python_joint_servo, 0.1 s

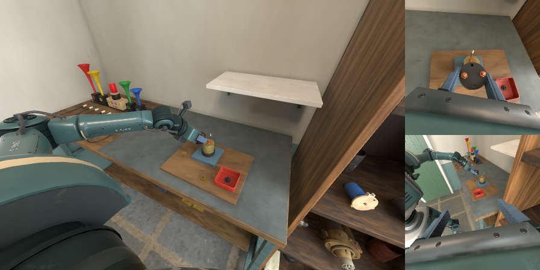R joints 32 56 4 114 -58 87 -39, 384 -227 356, 13 89 -43, 99 -11 7, 110. L joints 52 79 -60 117 -122 46 34, 511 338 159, 69 -15 -71, -22 -98 0, 53. Torso joints 446. Base. Head 34 36. Camera 102 48 537, 67 45 -59, 55 -83 0
right.servo_j([0.553, 0.985, 0.074, 1.993, -1.009, 1.525, -0.687])
right.gripper.move(0.110)
left.servo_j([0.909, 1.384, -1.054, 2.040, -2.137, 0.804, 0.586])
left.gripper.move(0.053)
torso.move(0.446)
base.move(0.000, 0.000, 0.000)
head.move(0.586, 0.632)

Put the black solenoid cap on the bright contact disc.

right.servo_j([0.555, 0.984, 0.071, 1.990, -1.010, 1.525, -0.688])
left.servo_j([0.932, 1.309, -1.046, 1.969, -2.127, 0.844, 0.560])
left.gripper.move(0.044)
